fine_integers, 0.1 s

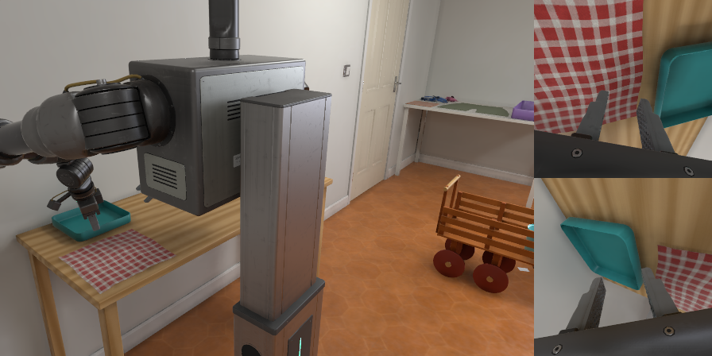R 588 -153 128, 57 43 -70, -79 5 -61, 45. L 550 66 114, 22 -26 -94, 91 -30 30, 36. Base. Camera -520 623 692, 55 -76 -36, -80 -60 3
58764,-15262,12779,-17461,15777,-1783,4530,54984,6594,11387,22827,16060,462,3594,0,0,0

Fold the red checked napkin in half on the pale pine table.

58613,-13832,11625,-18486,16461,-536,4530,55838,8264,10579,22796,17193,247,3535,-1,0,3
